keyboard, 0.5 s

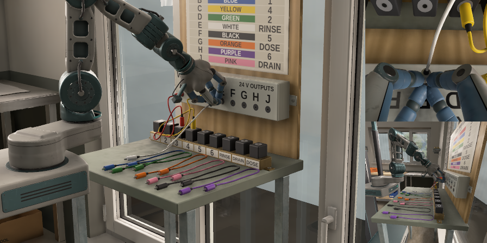R 94 358 1838, 54 67 51, -15 -52 84, 7, tips 0 -16 154, 14 0 154, 0 10 153, -8 0 152. Base. Camera 523, -1 23 97, 100 2 0

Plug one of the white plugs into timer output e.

> d1 r2 s1 x7
